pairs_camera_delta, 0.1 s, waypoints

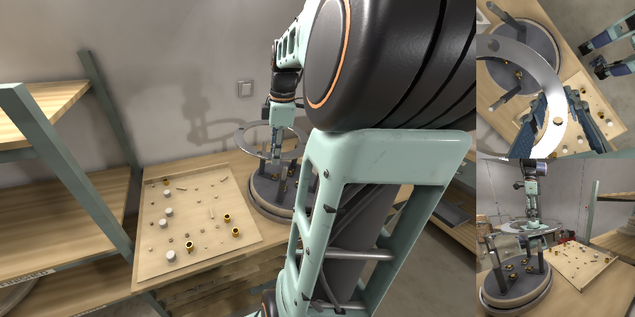R 119 -14 593, 3 78 63, -6 63 -78, 37. Base. Camera 680, 0 -79 -61

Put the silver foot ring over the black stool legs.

position x=+21 y=-1 z=+4 rotation rx=-1.3 ry=-1.3 rz=+1.4 grip=-37 | base forward=+0 left=+0 turn_left=+0.0
